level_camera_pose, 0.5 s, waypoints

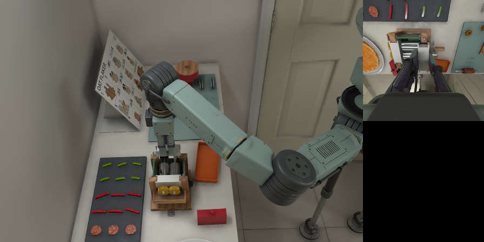R -82 804 664, 0 100 0, 0 0 100, 22. Camera 1728, -4 73 69, 100 5 0
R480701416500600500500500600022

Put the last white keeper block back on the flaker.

R480703416500600500500500600013
